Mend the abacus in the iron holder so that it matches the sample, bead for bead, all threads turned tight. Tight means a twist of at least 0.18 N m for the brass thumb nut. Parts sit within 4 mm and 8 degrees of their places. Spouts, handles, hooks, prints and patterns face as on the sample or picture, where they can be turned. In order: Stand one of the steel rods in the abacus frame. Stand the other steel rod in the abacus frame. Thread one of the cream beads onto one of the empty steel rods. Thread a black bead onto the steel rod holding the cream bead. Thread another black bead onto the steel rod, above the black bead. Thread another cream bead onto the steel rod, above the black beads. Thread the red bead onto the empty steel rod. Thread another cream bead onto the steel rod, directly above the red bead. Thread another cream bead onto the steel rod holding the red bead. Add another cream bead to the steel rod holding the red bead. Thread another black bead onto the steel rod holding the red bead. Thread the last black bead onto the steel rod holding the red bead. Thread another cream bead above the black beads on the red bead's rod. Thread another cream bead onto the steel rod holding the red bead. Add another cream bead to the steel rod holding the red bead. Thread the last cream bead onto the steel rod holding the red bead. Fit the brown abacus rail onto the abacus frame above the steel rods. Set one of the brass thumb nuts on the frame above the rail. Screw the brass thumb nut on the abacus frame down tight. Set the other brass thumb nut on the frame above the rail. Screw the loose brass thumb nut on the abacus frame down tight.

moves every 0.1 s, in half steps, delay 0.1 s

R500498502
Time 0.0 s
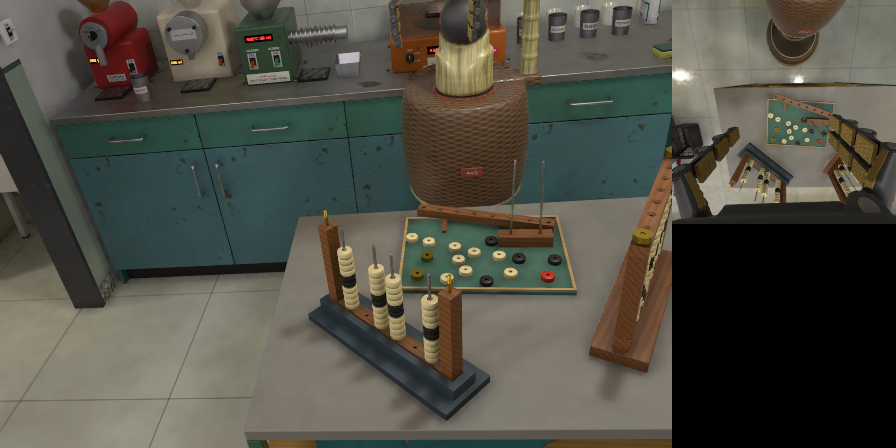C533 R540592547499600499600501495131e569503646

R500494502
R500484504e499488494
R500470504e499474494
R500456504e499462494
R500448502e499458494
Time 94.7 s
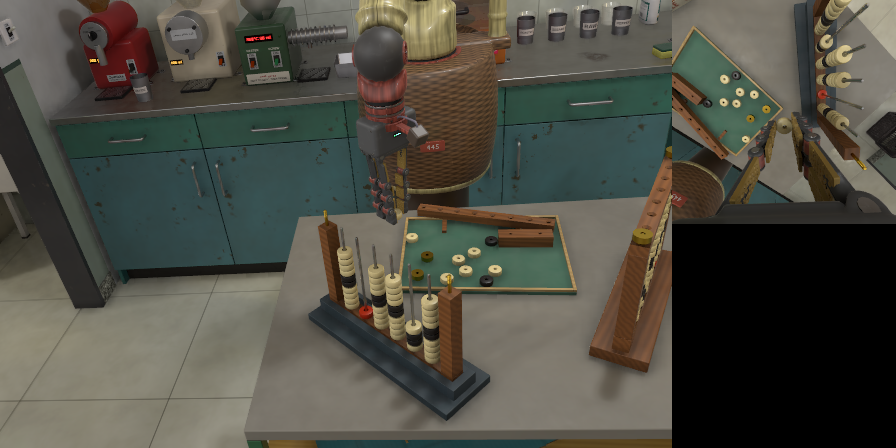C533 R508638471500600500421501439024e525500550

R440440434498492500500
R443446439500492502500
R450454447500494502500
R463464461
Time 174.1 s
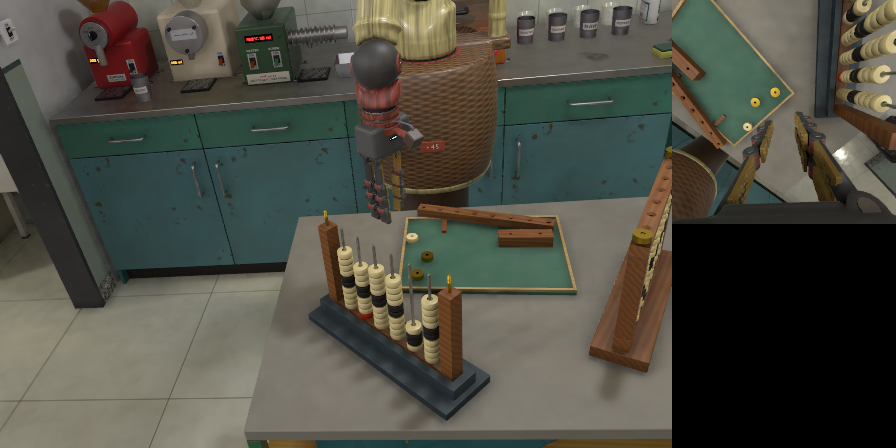C533 R510652493500600500425500434034e525499555

R529568579
R529566577
R527566577
R524560570
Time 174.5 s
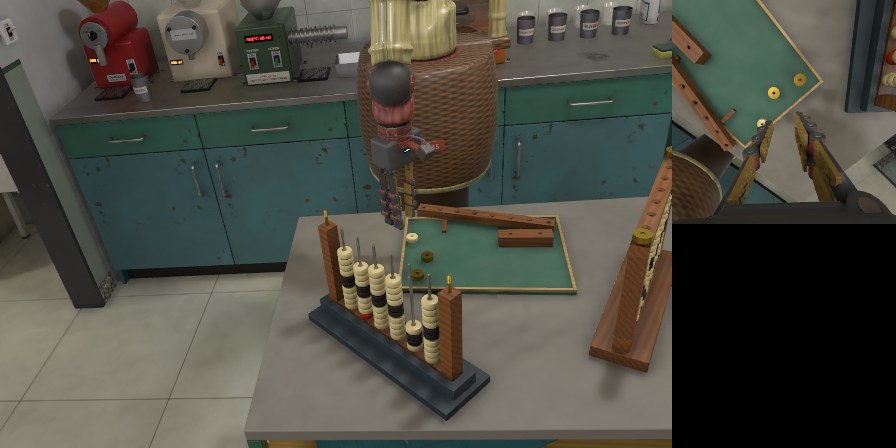C533 R517669510500600500425500434034e526504554

R523554562
R518540546
R511526535
R504512518
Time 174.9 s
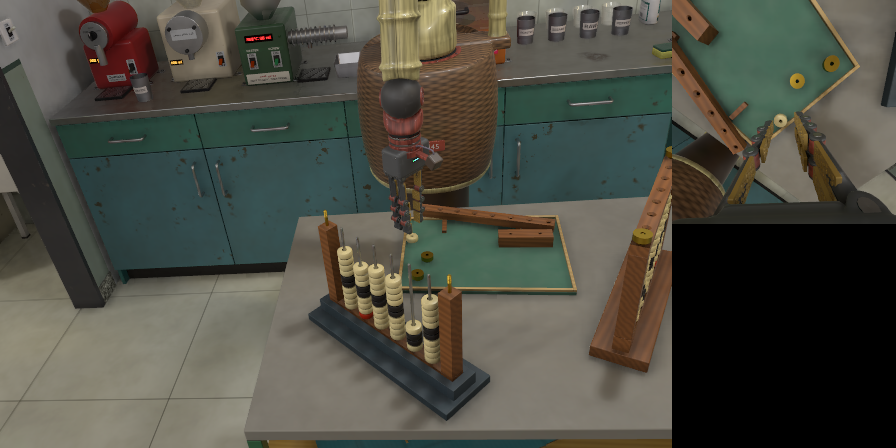C533 R521678520500600500425500434034e527508552

hold
hold
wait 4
R498496502
hold
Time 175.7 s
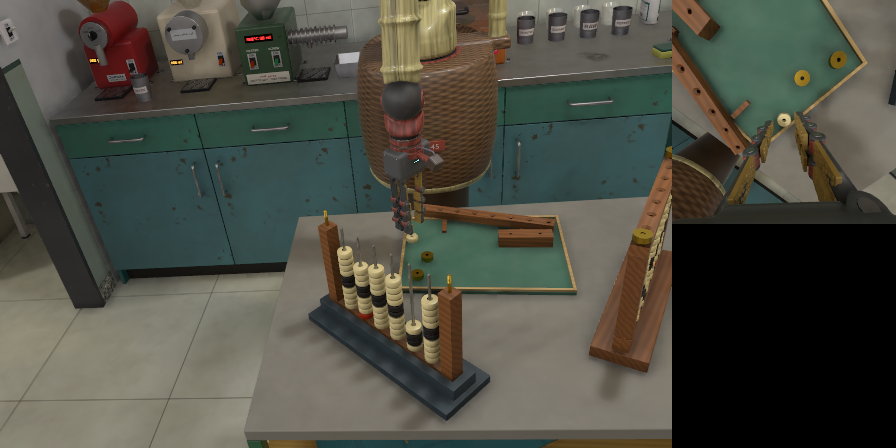C533 R521679521500600500425500434034e527509551

hold
hold
R500512502500498500500
R498526504500496500500
R498530504
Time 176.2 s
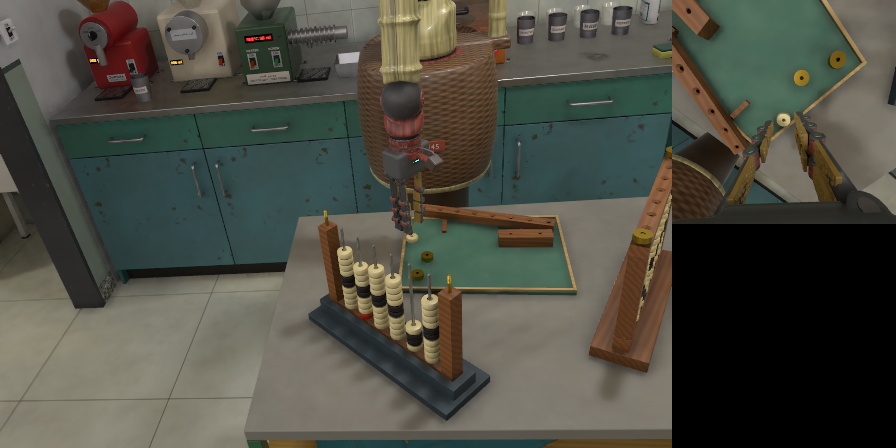C533 R521680521500600500425500433034e527510551

R498524502
R500520504
R500516504
R500508502
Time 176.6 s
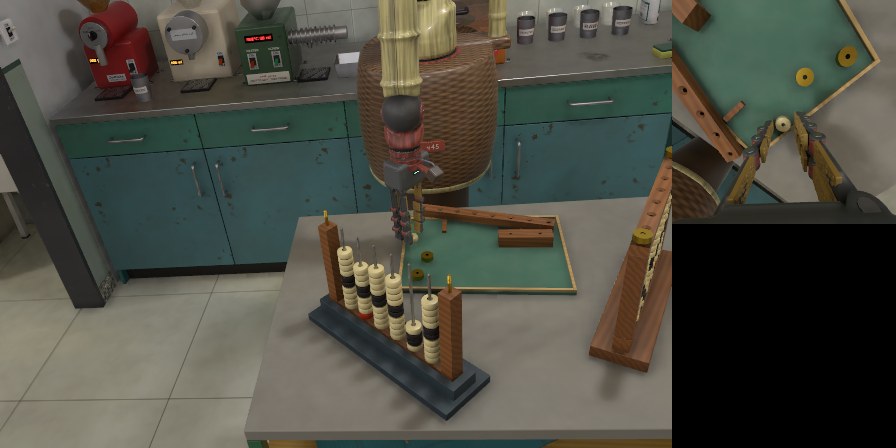C533 R520687521500600500426500432034e526516547

hold
hold
R500498500500504500486
R500498500500506500500
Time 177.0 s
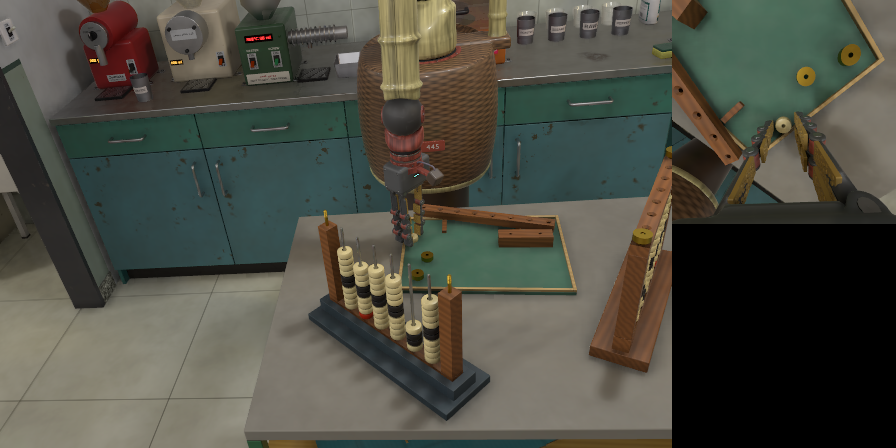C533 R520687522500600500426500433034e526516547

hold
R500498502500502500500
hold
hold
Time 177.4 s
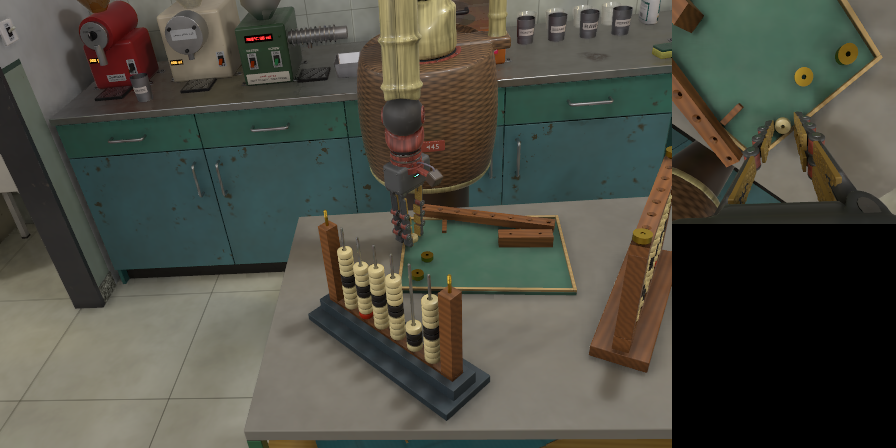C533 R520688521500600500424500435026e526517547

hold
hold
R498470498500500500494
R495440490
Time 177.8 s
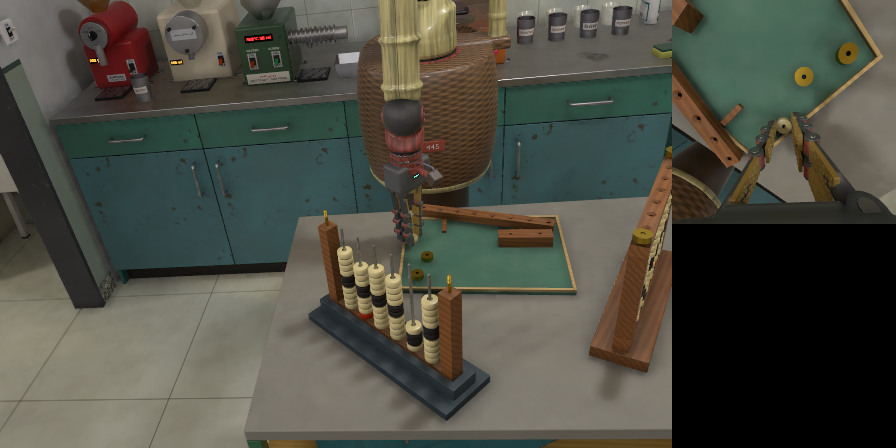C533 R520687521500600500424500435024e526517547

R487418471
R480416454
R473416437
R470420431500498500500
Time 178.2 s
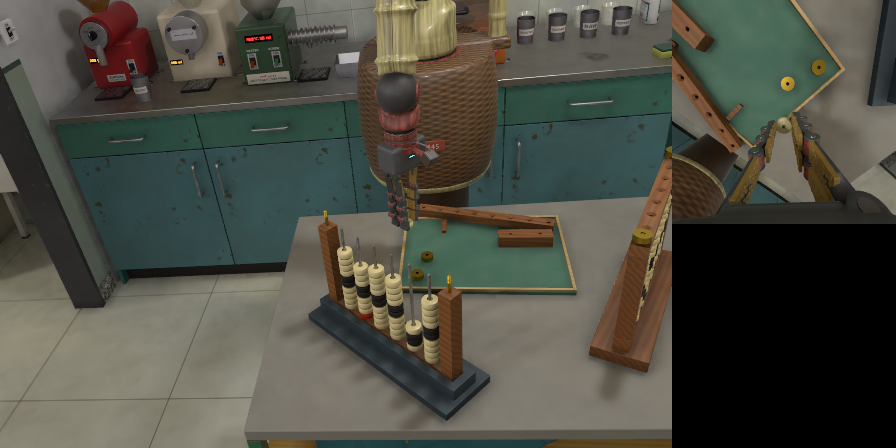C533 R517669512500600500424500435024e526504554

R468424427
R470426429
R470428427
R471430425
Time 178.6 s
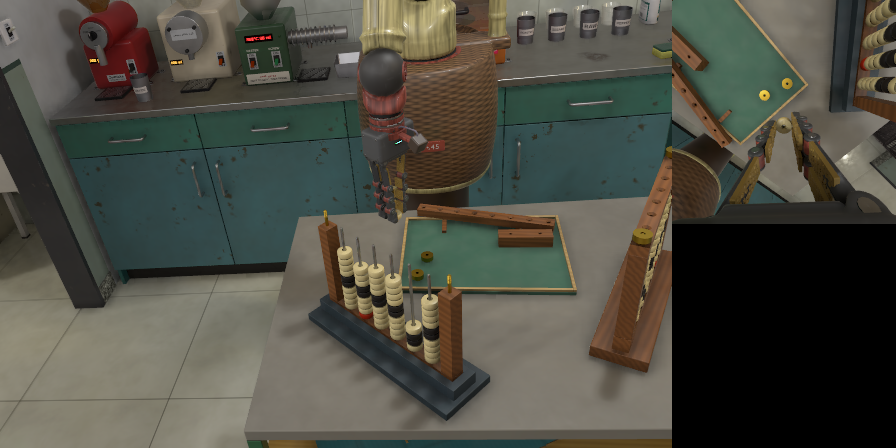C533 R511656499500600500425500434024e525500556

R469432423
R467434421
R465438421
R465440419
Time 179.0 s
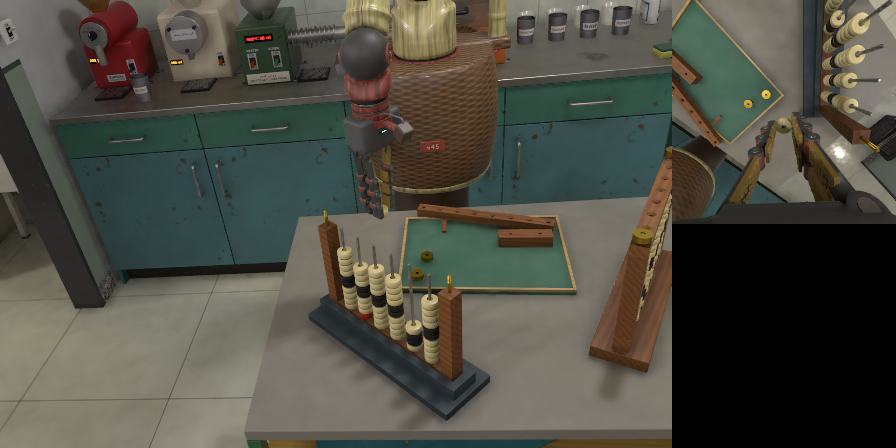C533 R504642482500600500425500434024e524498555

R465442419498498500500
R467442419
R471448423
R474454433
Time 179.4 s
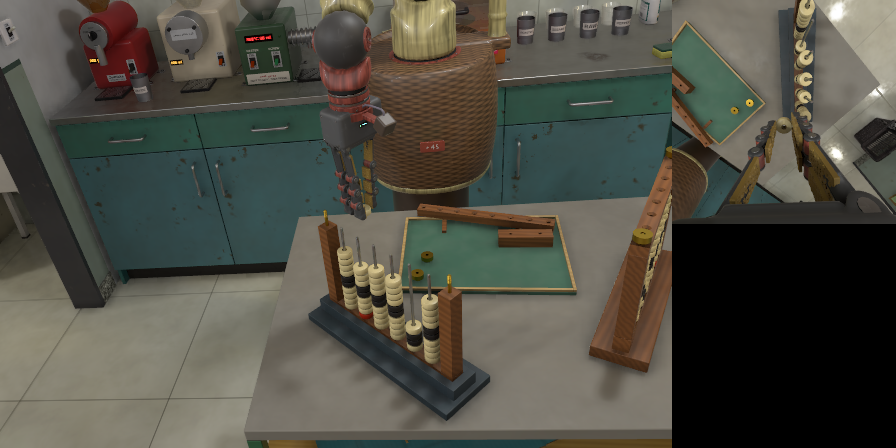C533 R495629463500600500425500434024e520503549

R478466450
R485474467
R493486485
hold
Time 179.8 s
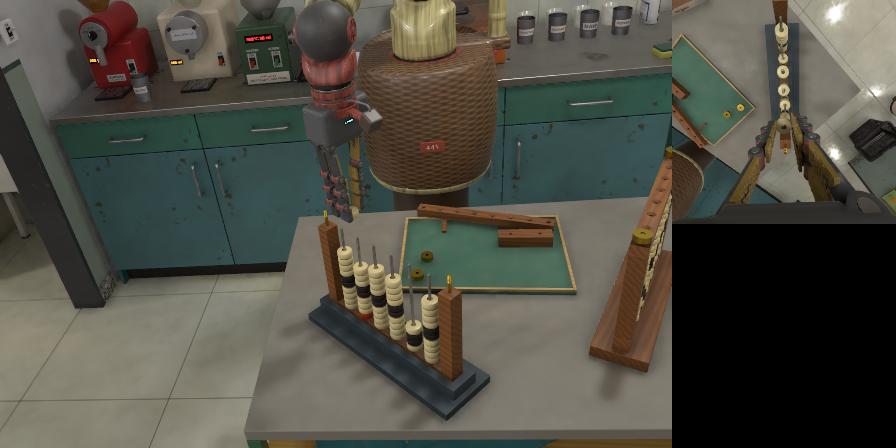C533 R492624455500600500425500434024e519506546

R502496504
hold
hold
hold
hold
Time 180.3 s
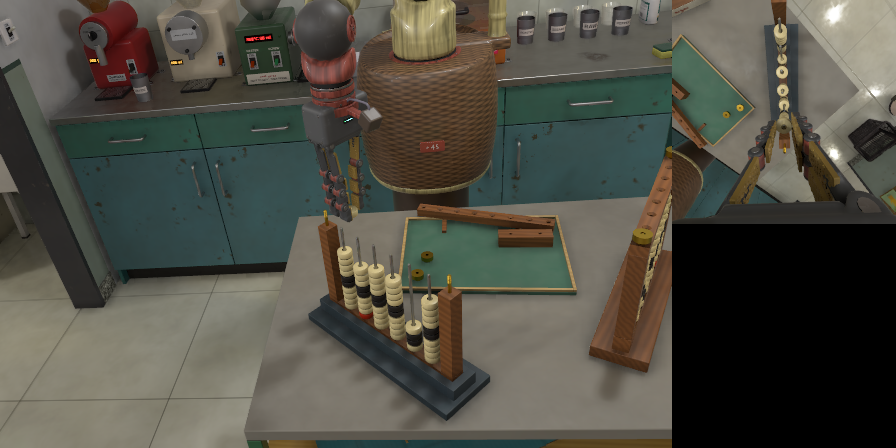C533 R492624455500600500425500434024e519506546

R504496502
hold
hold
hold
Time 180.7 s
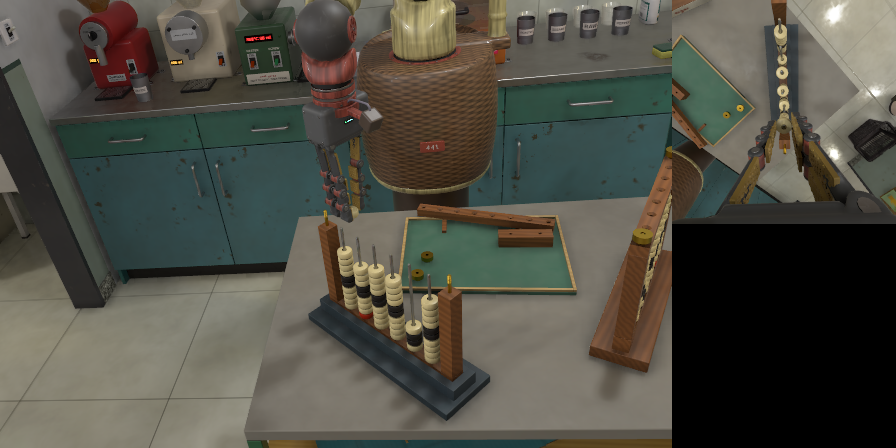C533 R492624455500600500425500434024e519506546

R504516496
R509534489
R511542491
R507534495
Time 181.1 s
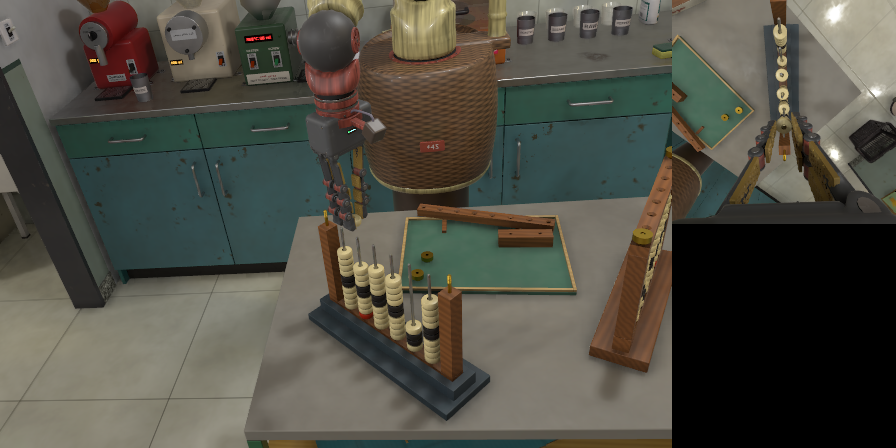C533 R493630453500600500425500434024e519510542

R504524500
R502518504
R502518504
R502526504
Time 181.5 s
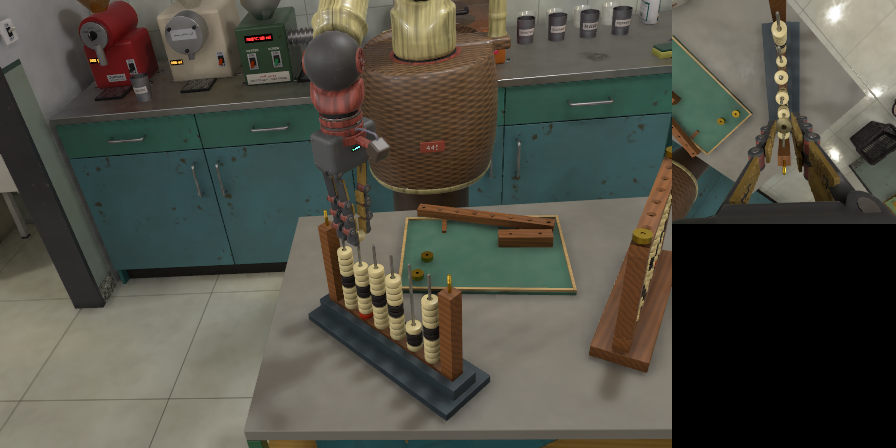C533 R494636453500600500425500434024e519512541

R502542502
R500554502
R501550506
R501534506500500500510
